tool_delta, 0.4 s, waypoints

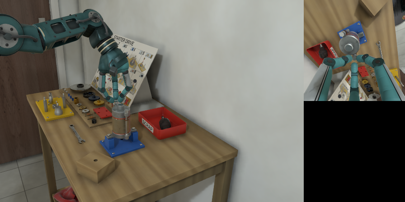R -110 333 813, 3 100 4, -93 1 38, 13, tips 0 -15 152, 13 7 152, -13 7 152. Base. Camera 494, 1 39 92, 100 -2 0

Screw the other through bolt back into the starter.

R502500501500501399501t500501500i499499500m501499500 B500500500
